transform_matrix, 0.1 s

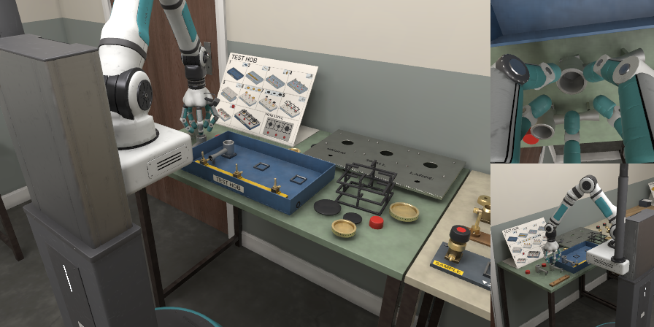R 486 205 85, 0 0 -100, -49 87 0, 47, tips 0 -32 147, 30 -10 147, 19 26 146, -19 25 146, -30 -10 147. Base. Camera -418 -760 632, 68 57 -47, 63 -77 -3
matrix: -0.871 -0.491 -0.003 0.486 -0.491 0.871 -0.003 0.205 0.004 -0.001 -1.000 0.085; gripper: 0.047; thumb: 0.000 -0.032 0.147; index: 0.030 -0.010 0.147; middle: 0.019 0.026 0.146; ring: -0.019 0.025 0.146; little: -0.030 -0.010 0.147
base: 0.000 0.000 0.000

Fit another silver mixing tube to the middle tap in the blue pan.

matrix: -0.880 -0.476 -0.004 0.486 -0.476 0.880 -0.004 0.205 0.005 -0.001 -1.000 0.077; gripper: 0.048; index: 0.031 -0.010 0.147; ring: -0.019 0.026 0.146
